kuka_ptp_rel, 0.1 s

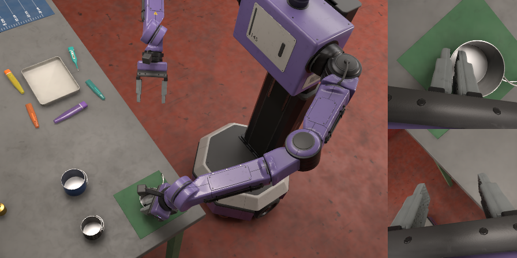R joints 119 52 47 119 85 22 3, 516 -91 132, 40 60 -69, 83 -56 0, 70. L joints 84 32 78 53 99 59 -55, 706 199 40, 31 -39 -87, -79 -62 0, 10. Torso joints 771. Camera 959 623 1214, -38 -41 -83, -82 56 9

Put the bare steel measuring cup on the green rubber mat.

L: PTP_REL {A1 0.04, A2 0.00, A3 -0.03, A4 0.03, A5 -0.03, A6 0.04, A7 0.05}
L: GRIP(31.6)
